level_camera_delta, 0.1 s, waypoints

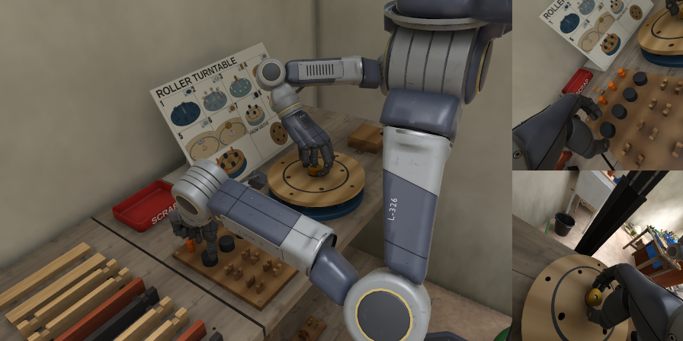R 89 539 860, 0 100 1, 67 1 -74, 37, tips 15 21 124, 24 73 125, 6 73 125, -10 41 66, -21 40 59. L -147 554 626, 0 100 0, 43 0 -90, 42, tips 15 -19 125, 24 -75 125, 7 -76 125, -10 -40 66, -21 -39 60. Base. Camera 1413, -5 53 85, 100 9 0

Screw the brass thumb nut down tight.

R500500500499450500488t501509499i499496500m500495500r500500499l499500499 L500500500500501500501t500500500i500500500m500500500r500500499l500499500 B500500500
